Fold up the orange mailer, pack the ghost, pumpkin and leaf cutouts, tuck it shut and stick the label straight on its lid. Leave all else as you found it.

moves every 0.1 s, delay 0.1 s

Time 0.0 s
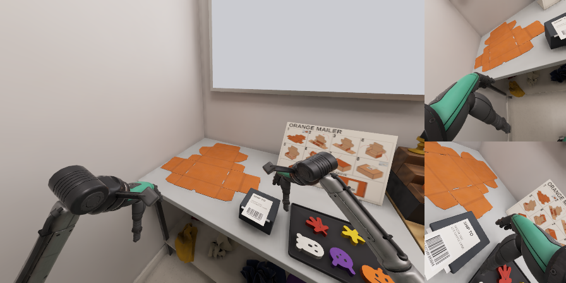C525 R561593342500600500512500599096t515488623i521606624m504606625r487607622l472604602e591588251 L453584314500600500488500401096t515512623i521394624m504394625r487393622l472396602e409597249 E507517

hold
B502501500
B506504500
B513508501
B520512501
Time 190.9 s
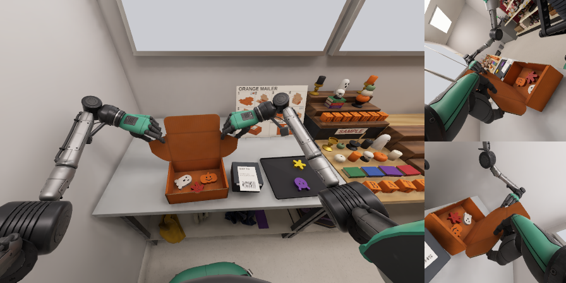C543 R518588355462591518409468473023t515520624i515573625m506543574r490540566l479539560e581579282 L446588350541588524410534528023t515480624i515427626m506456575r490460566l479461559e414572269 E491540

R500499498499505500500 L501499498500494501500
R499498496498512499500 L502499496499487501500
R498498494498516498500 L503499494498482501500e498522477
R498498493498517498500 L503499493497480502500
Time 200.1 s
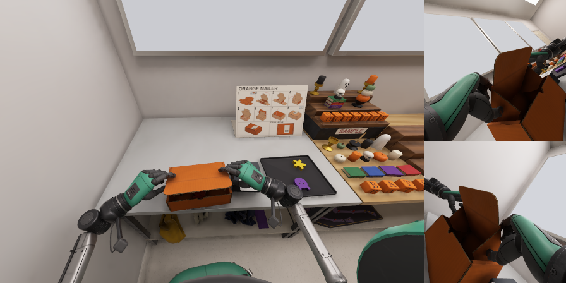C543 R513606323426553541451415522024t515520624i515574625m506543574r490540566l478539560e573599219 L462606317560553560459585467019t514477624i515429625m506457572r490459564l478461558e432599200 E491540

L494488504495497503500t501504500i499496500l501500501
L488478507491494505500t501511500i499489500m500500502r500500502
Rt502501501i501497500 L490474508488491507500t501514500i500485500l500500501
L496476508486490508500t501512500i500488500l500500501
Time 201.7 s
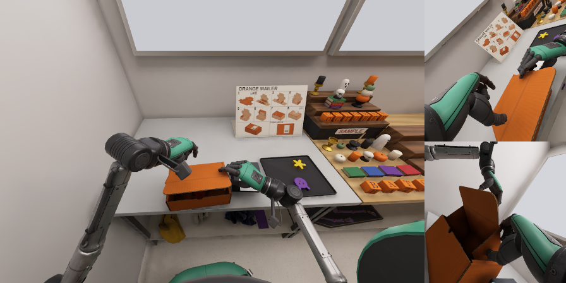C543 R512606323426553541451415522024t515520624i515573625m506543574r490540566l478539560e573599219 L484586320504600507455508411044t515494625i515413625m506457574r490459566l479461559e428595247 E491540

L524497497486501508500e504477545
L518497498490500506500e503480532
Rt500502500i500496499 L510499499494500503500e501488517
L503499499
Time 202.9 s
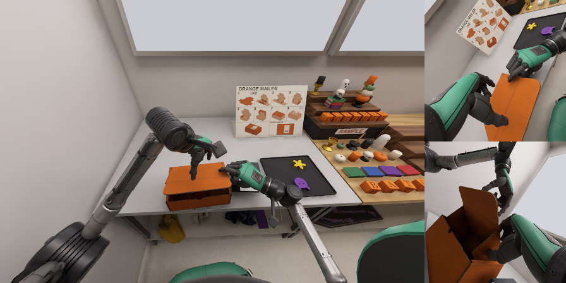C543 R512606323426553541451416522023t515521625i515573625m506543574r490540566l478539560e573599219 L491585318495599491455490411070t515505625i519401625m504440613r489455599l480464579e429587261 E491540

Lt500507498m500461513r499445524l490436526
Lm500479500r498463503l494449502
Lm500491499r500482498l500478494
Ll501492496
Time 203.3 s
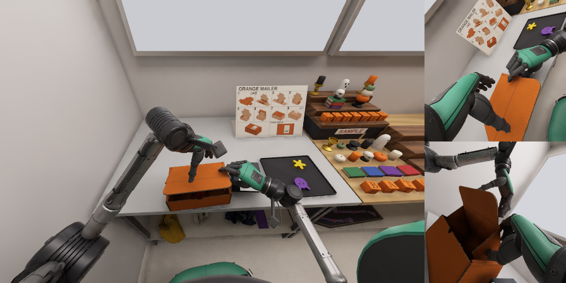C543 R512606323426553541451416522023t515520624i515573625m506543574r490540566l478539560e573599219 L491585318495599491455490411096t515512623i521396625m504396625r487396622l471400604e429587261 E491540

Ll501496498
hold
Ri501496500
hold
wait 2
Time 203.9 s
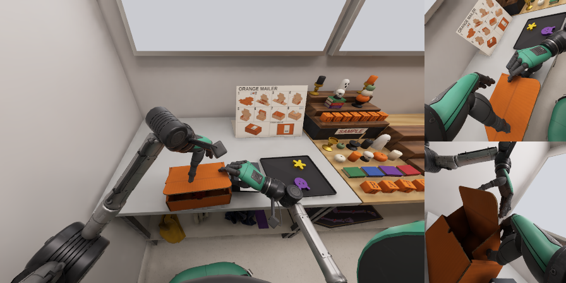C543 R512606324426553541451415522023t515520624i515573626m506543574r490540566l478539560e573599219 L491585318495599491455490411096t515512623i521396625m504394625r487393622l472396602e429587261 E491540

Rt500502500
hold
hold
hold
Ri500496499
hold
hold
hold
Ri500496500
hold
hold
hold
Rt501502500
hold
hold
hold
hold
hold
Ri501496499
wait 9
Ri500496500
hold
hold
Ri500496499
hold
hold
hold
hold
hold
hold
hold
Rt500497500i500502500 L501507495e492500497
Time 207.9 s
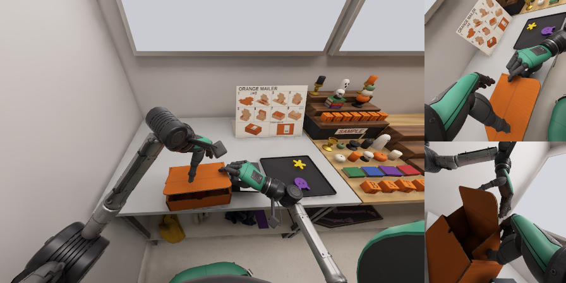C543 R512606323426553541451415522023t515520624i515573625m506543574r490540566l478539560e573599219 L491585318495599491455490411096t515512623i521396625m504394625r487393622l472396602e429587261 E491540

R501499502501500500500t500490500i500509500 L502514491500501500500e485500494
R506492514502497496500t500482500i501517500 L503519489e486503490
R510486527503494492500t501475499i501524499 L504519490
R506487534504492488500t500475498i500520500 L505519490
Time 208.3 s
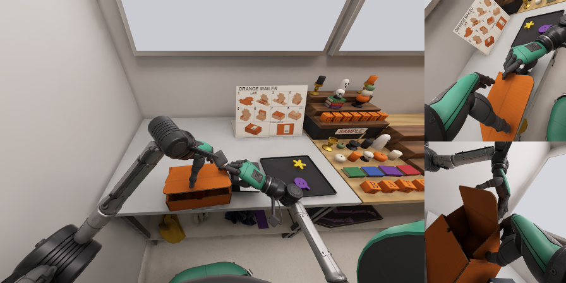C543 R514604327427555540448417519042t515508625i515586625m506543574r490540566l478539560e577599226 L492591315495599491454490412096t515512623i521396625m504394625r487393622l472396602e425588258 E491540

R498494534505491486500i500516498 L506519491500500499500
R490500533505490485500t500493499 L506519491
R486503531505490485500 L505518491502500499500
R483505529505490485500i500501500 L505518492505500498500
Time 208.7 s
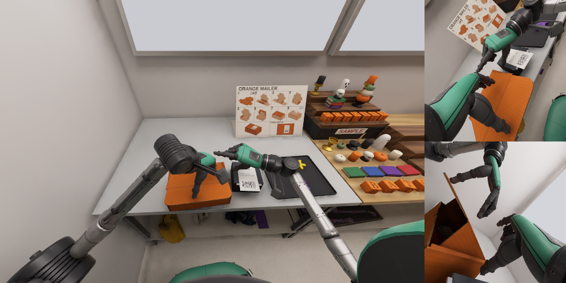C543 R513603341434567535430428506072t515487623i515605624m506543574r490540566l478539560e582597248 L494599311496599491454490412096t514513623i521396625m504394625r487393622l472396602e423591252 E491540

R481507527506490485500 L504517492507500496500t502499500
R478510523506489485500 L504516493509500495500e491510471
R475513519506489485500 L504516494510499494500e492510469
R471515515505490485500 L504516494510499494500t502498500
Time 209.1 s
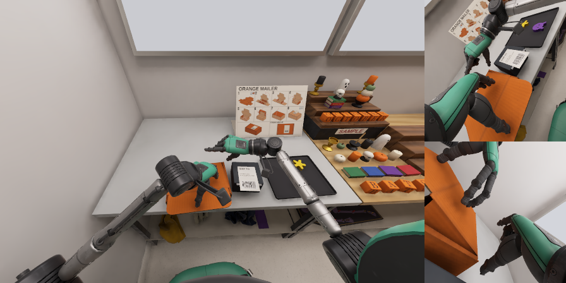C543 R505607351445577531417445489072t515488623i515606624m506543574r490540566l478539560e578592266 L496606308501600501454502411096t515513622i521396625m504394625r487393622l472396602e420594242 E491540

R468518511505490485500 L503515494510500495500
R468522508505490485500 L502514495510500495500t501497501
R472526505505490486500 L501511496510500494500t501496501
R483526499503494491500 L501508497509500494500
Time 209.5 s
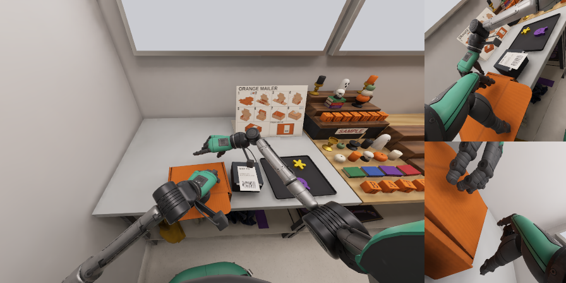C543 R493616356458586530410465473072t515488623i515606624m506543574r490540566l478539560e569588277 L498612307508598515455517413096t516511622i521396625m504394625r487393622l472396602e415595231 E491540

R494523494 L499507500510500495500
R500515499 L497508508512499494500
R499506509 L496509516514499492500t499498500
R498500516 L494509520512500494500
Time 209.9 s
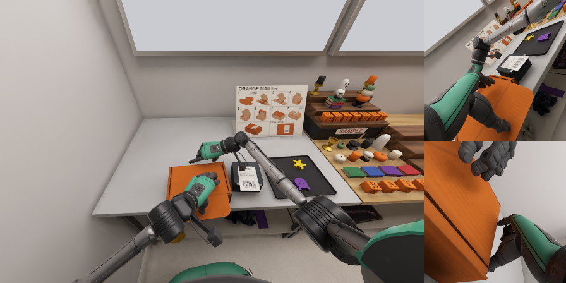C543 R490624356462587530409471470072t515488623i515606624m506543574r490540566l478539560e566588279 L497614309516594530457534416096t518510623i521396625m504394625r487393622l472396602e411595224 E491540

R497501516 L494508520509500496500t498497501
R498500513 L495507517507500496500t497497501i500498499
R499500509 L497506513507500496500
L498505508t497496501
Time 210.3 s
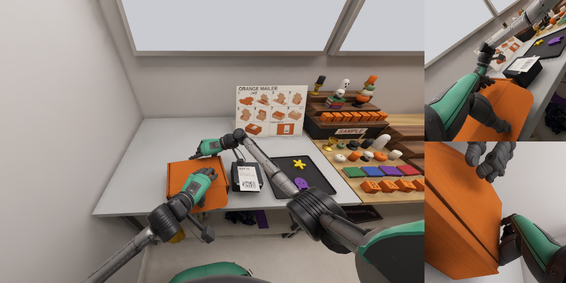C543 R490625362461587530409470470072t515488623i515606624m506543574r490540566l478539560e563585282 L496616316522589541460547421096t517511623i521397625m504394625r487393622l472396602e411594222 E491540

R499499501501500500500 L499502503t497497500
L500494494
L500484486
L501477482499500501500t499498501
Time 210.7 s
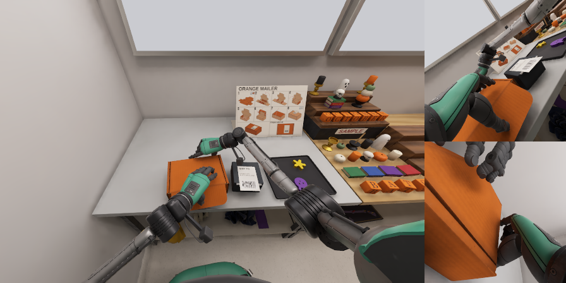C543 R490624363461587530409471469072t515488623i515606624m506543574r490540566l478539560e562585283 L496615315523587543460549423096t514508623i521398625m504394625r487393622l472396602e410594220 E491540

L502474484496500502500
L503474491492500504500t501501501
L503477498489500506500t501504500
L503482501489500506500t501505499
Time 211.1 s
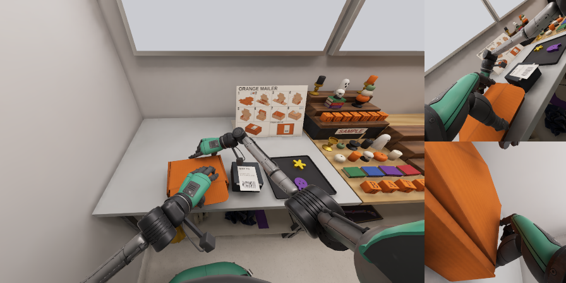C543 R490624363461587531409471469072t515488623i515606624m506543574r490540566l478539560e563585283 L497605309520591537458541419096t514508624i521398625m504394625r487393622l472396602e411594226 E491540

L502487501491500505500
L501492500
hold
hold
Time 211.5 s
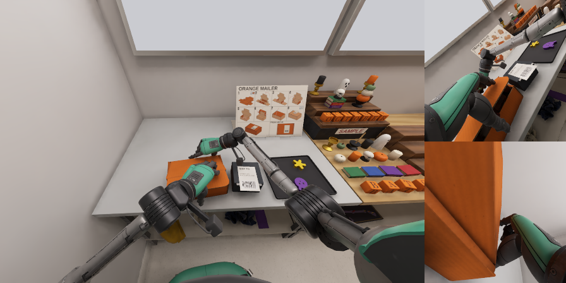C543 R490624362461587531409471469072t515488623i515606624m506543574r490540566l478539560e562585282 L497601309514595527457530415096t515512623i521398625m504394625r487393622l472396602e414595232 E491540

hold
hold
hold
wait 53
R500500500500498500500 L500498503494499503500
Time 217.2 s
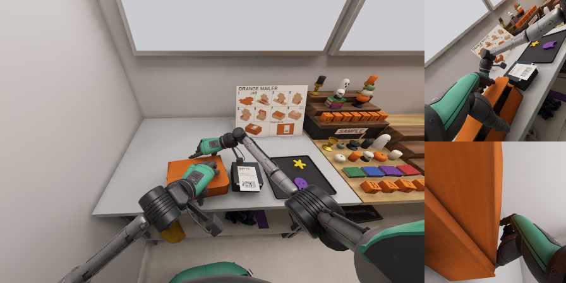C543 R490624363461587531409471469072t515488623i515606624m506543574r490540566l478539560e563585283 L497601309514595527457531415096t515512623i521397625m504394625r487393622l472396602e414595232 E491540

R500500501499497500500 L501496507489498506500
R500500502499497500500 L501493509487497507500
R500500501499497500500 L501494509487497507500
L500495510490498505500
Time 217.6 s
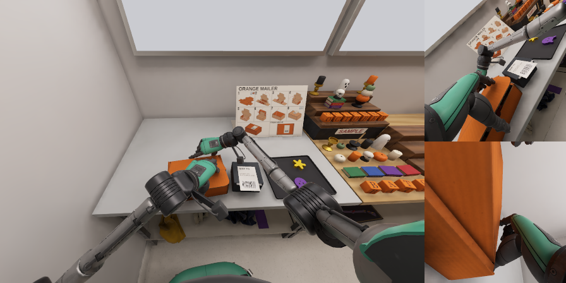C543 R490625363460587528411470466072t515488623i515606624m506543574r490540566l478539560e561583284 L497599311507599513458515411096t515512623i521397625m504394625r487393622l472396602e422595243 E491540

R500499500500499500500 L499495512e507494518
L498495509504499499500
L497495506510499496500
L497497502513500494500
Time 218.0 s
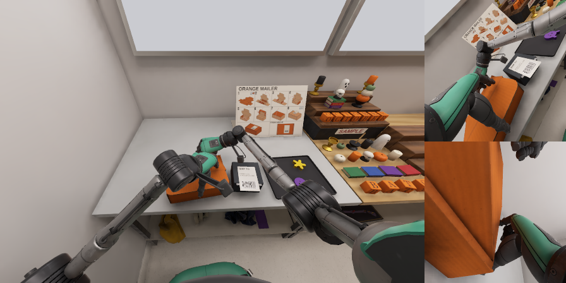C543 R490625363460587528411470465072t515488623i515606624m506543574r490540566l478539560e561583285 L497597315505599511459512409096t515512623i521397625m504394625r487393622l472396602e422594245 E491540

L497499502514500493500
L498502501515500493500
L498505501515500493500
L498507501515500493500
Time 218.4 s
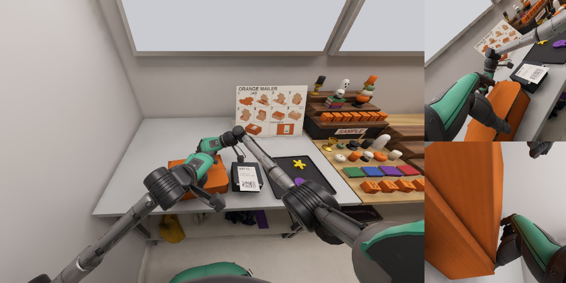C543 R490625363460587528411470465072t515488623i515605624m506543574r490540566l478539560e561583285 L496597317514594530461533414096t516515622i521397625m504394625r487393622l472396602e416595235 E491540

L497508502514500493500t498496501
L497511503514500494500t497495501
Ri502501500 L496515506513500495500t497494501
L496515512t495494501
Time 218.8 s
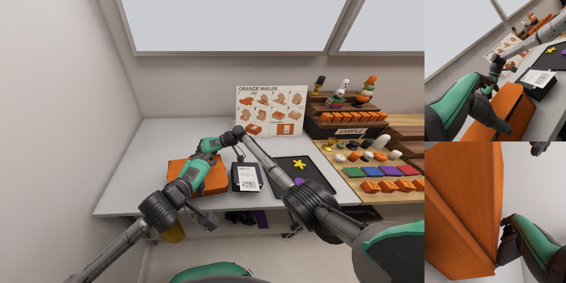C543 R490624364460587528411470466071t515488623i514605624m506543574r490540566l478539560e561583285 L495600318522585547465552422096t518515622i521396625m504394625r487393622l472396602e412595223 E491540

L496513518t494494501
Ri503502500 L496510521499501501500t494494501
L496509520497501502500t495494501
Ri503502500 L497507516t495496500
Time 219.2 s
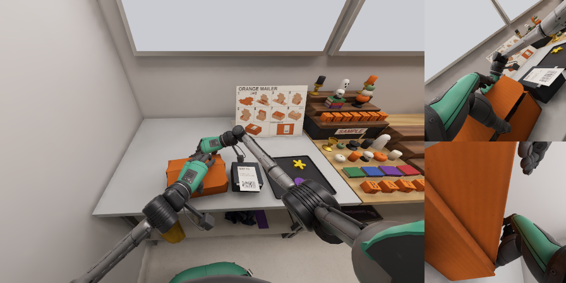C543 R490624363460587527411470466072t515488623i514605624m506543574r490540566l478539560e561583285 L494605324522584549465554423096t516511623i521396625m504394625r487393622l472396602e412595227 E491540

L498506511498500501500t495497500
L498505507i501499500
Ri503503499 Lt496497501
hold
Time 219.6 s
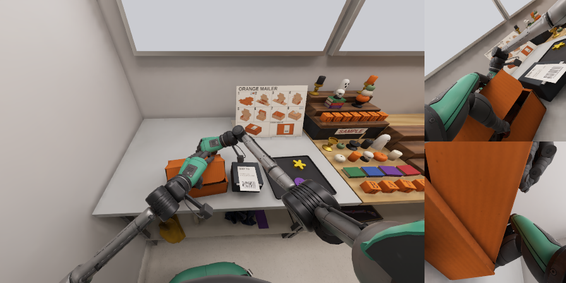C543 R490624363460587528411470466072t515488623i515605624m506543574r490540566l478539560e561583285 L493607328521585547465552422096t514510622i521394624m504394625r487393622l472396602e412594229 E491540

Lt498496501
Lt499497501
Lt499498500
Lt499498500
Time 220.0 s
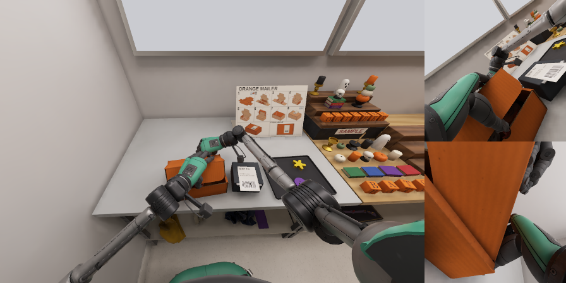C543 R490625363460587528411470466072t515488623i516606623m506543574r490540566l478539560e561583285 L493607328521585547465552422096t514510623i521394624m504394625r487393622l472396602e412594229 E491540

Lt499498500
Ri501501500 Lt500498500i500501500
hold
Ri501501499 Lt500498501
Ri501500500
Ri500500499
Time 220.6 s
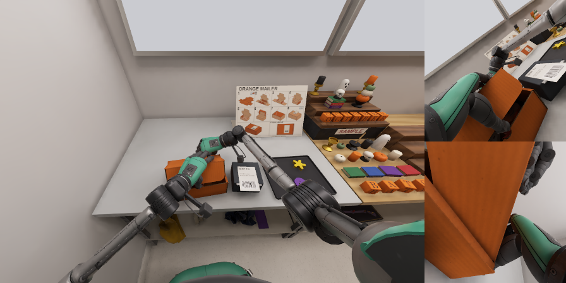C543 R490625363460587528411470466072t515488623i516606623m506543574r490540566l478539560e561583285 L493607328521585547465552422096t515510623i521394624m504394625r487393622l472396602e412594229 E491540

Ri500499500
Ri500498500 Lt499498500i499501500
Ri501497501
Ri501496501
Ri501495502 Lt499498501i500502501
Ri501495502 Lt499498501i500504501
Ri501494502 Li500505502
Ri501494502 Lt498497500i500506502
Ri501495501 Li500507502
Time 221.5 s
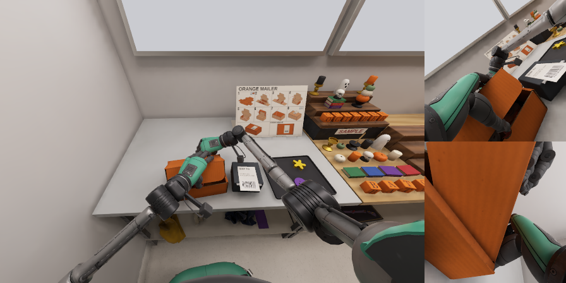C543 R489624363460587528411470465068t515488623i515598625m506543574r490540566l478539560e561583285 L493607328521585547465552422096t516511623i521395624m504394625r487393622l472396602e413594229 E491540

Ri501496501 Li500508502
Li500508502
Lt498498501i500509502
Li500510502
hold
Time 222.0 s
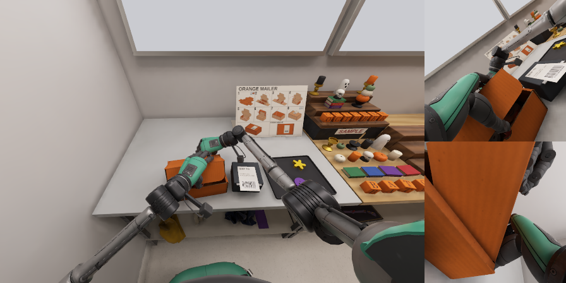C543 R490624363460587527411470465067t515488623i515595626m506543574r490540566l478539560e561583285 L493607328521585548465552422096t516511622i520397625m504394625r487393622l472396602e413595229 E491540

L500500500t498496501i501510503
Ri501499500 Li501511503
hold
Ri501500500
hold
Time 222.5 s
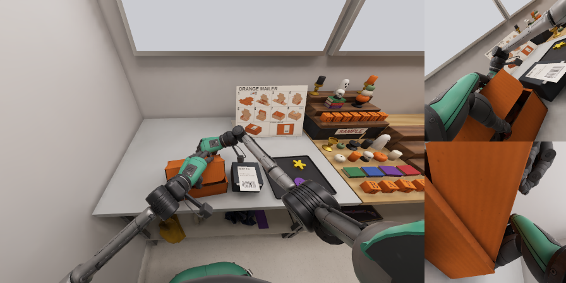C543 R490624363460587527411470465067t515488623i515596626m506543574r490540566l478539560e561583285 L493607328521585548465552422096t516512623i521398625m504394625r487393622l472396602e413595229 E491540

Lt497496500
hold
Li500511502
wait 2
Lt496497501
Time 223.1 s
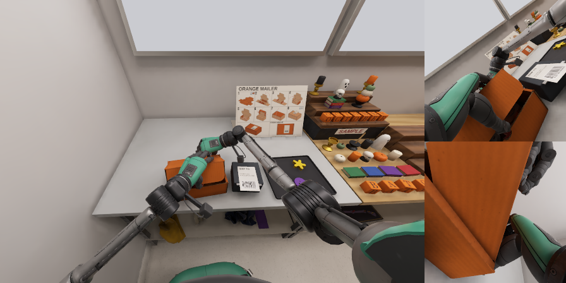C543 R490624363460587527411470465067t515488623i515596626m506543574r490540566l478539560e561583285 L493607328521585548465553422096t516511622i521399625m504394625r487393622l472396602e413595229 E491540

hold
hold
Lt497495501
Ri501499501
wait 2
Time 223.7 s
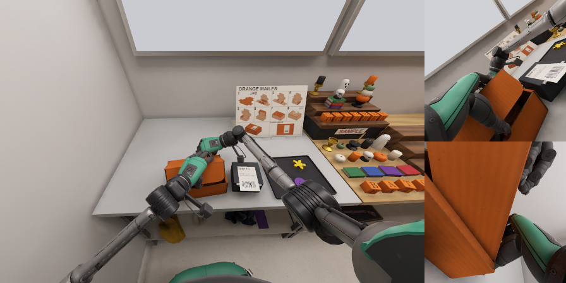C543 R490624363460587527411470465067t515488623i515597626m506543574r490540566l478539560e561583285 L493607328522585548466553422096t515511622i521399625m504394625r487393622l472396602e413595229 E491540

Ri501498500
Ri501499500
Ri501501499
Lt498496500
Ri501502500 Lt498496501
Ri501502500
hold
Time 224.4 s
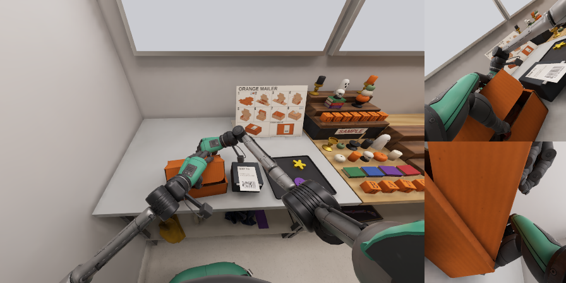C543 R490625363460587527411470465068t515488623i515597626m506543574r490540566l478539560e561583285 L493607328521585548465553422096t515513622i521399625m504394625r487393622l472396602e413595229 E491540

hold
hold
Lt499495501
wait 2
L501503505496501502500
L501505509493502504500
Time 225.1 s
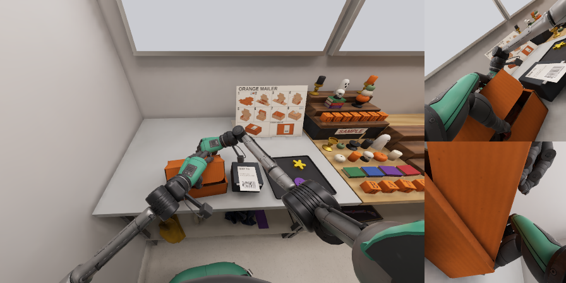C543 R490624363460587527411470465068t515488623i515597626m506543574r490540566l478539560e561583285 L493607328521585548465552422096t515511622i521399625m504394625r487393622l472396602e413594230 E491540

L501507509490502505500
L501508508489501505500
L502509506489501506500t496496501
L502509505489501506500t495496501
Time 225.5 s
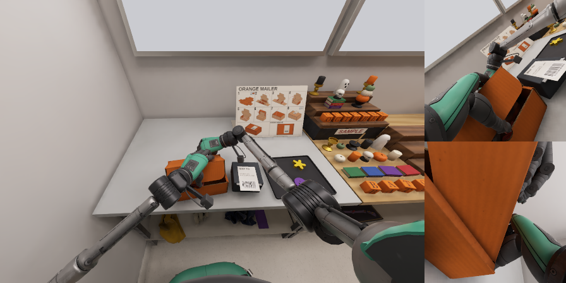C543 R490624363460587527411470465067t515488623i516597626m506543574r490540566l478539560e561583285 L493608331518591538462542417096t517512622i520396624m504394625r487393622l472396602e413593238 E491540

L502509504488501506500i502513503
L502510503487501507500t495494501
L502510501487501507500
L502506498489500506500t496495500i500508502
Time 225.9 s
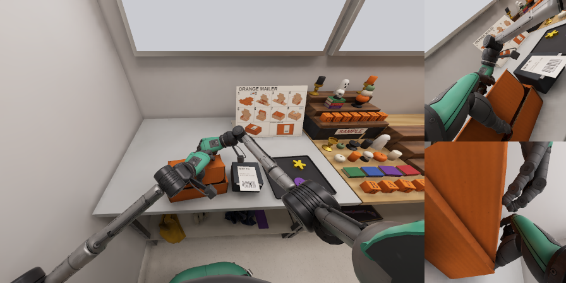C543 R490624363460587527411470465068t515488623i516597626m506543574r490540566l478539560e561583285 L494611331512596525460528413096t515512622i522403626m504394625r487393622l472396602e416592245 E491540

L501506493492500505500i500504501e502497510
L502507489494500503500i500505501
L502509487t498498500i500504501
Ri500504499 L502511488497501501500t500499500
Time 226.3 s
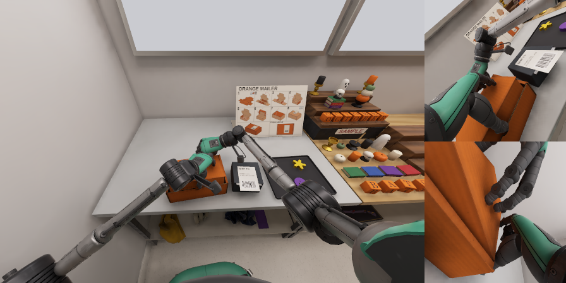C543 R490625363460587527411470465068t515488623i516597626m506543574r490540566l478539560e561583285 L495613328508598516459518410094t512508622i522404627m504394625r487393622l472396602e417591246 E491540

Ri499507498 L502511492t501500501
Ri499507498 L501510496498500501500t503503501i500504501
L501508498498500501500t503502500i500504500
Lt502503500i500503500
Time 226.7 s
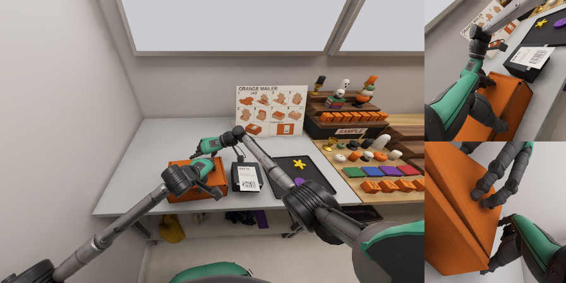C543 R490624363460587528411470465071t515488623i516604624m506543574r490540566l478539560e561583285 L495617325507599514459516410096t513510623i521403627m504394625r487393622l472396602e417592245 E491540

Ri500501500 Lt501502500i500502500
hold
Li500503501
hold
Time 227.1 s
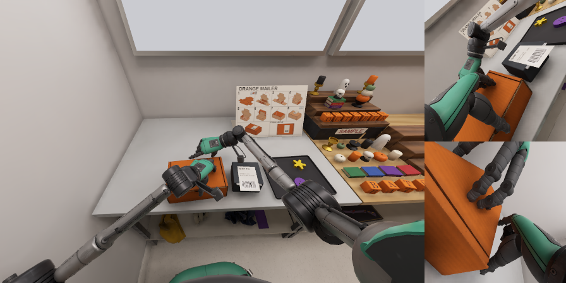C543 R490624363460587528411470465072t515488623i515606624m506543574r490540566l478539560e561583285 L495617325506599514458515410096t515512623i521402626m504394625r487393622l472396602e417592245 E491540

R502497500t500507501i500497501 L501499499t500498501i500506501m500503500r500503500l500502501
R510482502499503502500t500513502i500492502 L500495499t500492501i500507500m500508500r500508500l500506503
R518466503498507504500t500515501i500489501 L500490499t500488501i500509499m500512500r500511500l500508504
R525464499497511506500t500513500i500488501 L500487500t500487501i500507499m500512500r500511500
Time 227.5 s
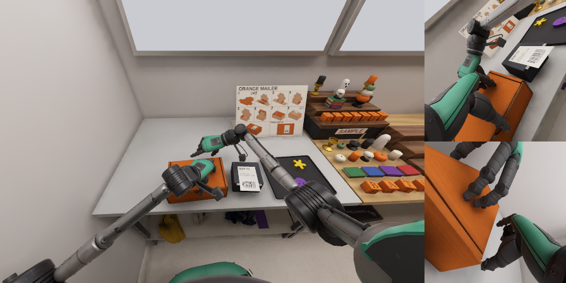C543 R493618363459587528410468470056t516499625i515598626m506543574r490540566l478539560e565584284 L495616325506599513458515410086t515507624i520410626m504401625r487401622l472401605e417592245 E491540

R528472494496515508500t500510500i500489500 L501487499t500499501i501507499m500512500r500511500l500505502
R528480489494516509500t499511500i499488500 L501489499t500506499i501510500m500512500r500511500l500507503
R526484486494516509500t499514500i499489500 L500490499i500511500m500512500r500511500l500511503
R523487484495516509500t500513500i500489500 L500491499i500511500m500512500r500512500l500515502
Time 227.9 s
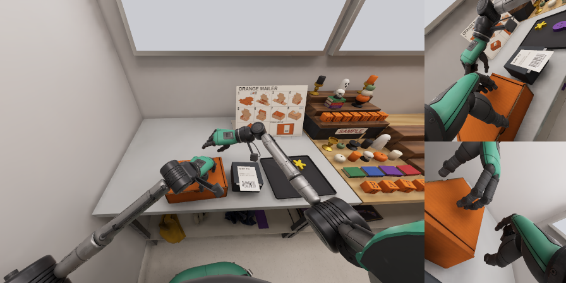C543 R504608359455584531411456491035t515514625i515583626m506543574r490540566l478539560e576589273 L495611325506599513458515410073t515507625i521421626m504416625r487415622l472410609e417591247 E491540

R521490481495517510500t500510500i500488500 L500492499i500505500m500511500r500512500l500513500
R518492479495517510500t500498500i500498500 L499491500500501500500i500504500m500505500r500505500l500509499
R517495477495516509500t500503499i500494499m500500499r500500499l501500499 L498489502500503501500t500499500i500501500m499500500r500505500l500504500
R515496475495516509500t500501500i500497500m499500500r499500500l501500500e515506455 L493490510499508502500t500493501i500504499m500499499l500502500
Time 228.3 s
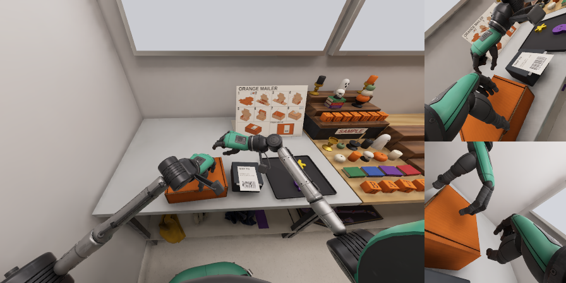C543 R512604351452580536418444515025t515520625i515575625m506543574r490540566l479539559e584594256 L495607325506599513457515411067t515508624i521427626m504425625r487425622l472424609e417590248 E491540

R514497474496517509500t500504500i500495500m500500501r500500501 L489492519498514502500t500498500i500501500m500503500
R514497473497517508500t500501500i500498500m500500501r500500501 L486495524498518502500t500494500
R514498472498517508500t501507499i501493499m500500499r500500499l500500499 L485497524498519502500t500491499
R514498471499517508500t500501500i500498500m500501500r500500499l499500500 L485499524498518503500t500489500
